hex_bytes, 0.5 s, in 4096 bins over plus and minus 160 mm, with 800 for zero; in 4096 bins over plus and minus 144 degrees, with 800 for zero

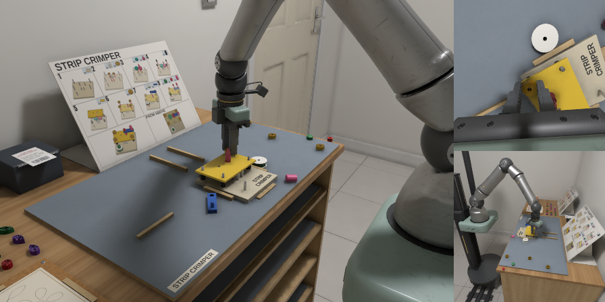R 13 423 917, 0 100 0, 49 0 -87, 24. Base. Camera 486, 1 43 90, 100 -1 0

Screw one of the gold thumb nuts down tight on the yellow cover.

7FA7FF80B8047FA973A5D800800800
